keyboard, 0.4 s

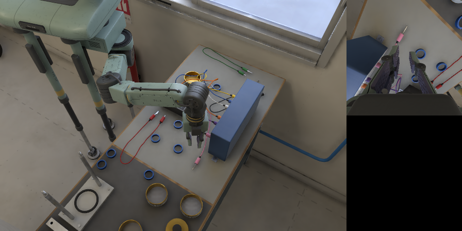R 55 933 533, 1 100 -8, -100 1 -5, 21. Base. Camera 1963, -2 82 57, 100 3 0

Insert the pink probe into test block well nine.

> d10 f20 s7 k1 e16 l1
